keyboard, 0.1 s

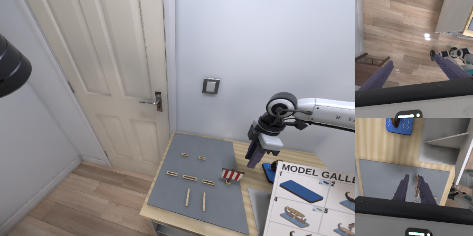R 297 418 299, 1 100 0, -25 0 -97, 29. L -527 223 114, 0 100 0, 99 0 11, 128. Base. Camera 591, 0 57 82, 100 0 0

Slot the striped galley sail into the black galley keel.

R> a14 f5 s2
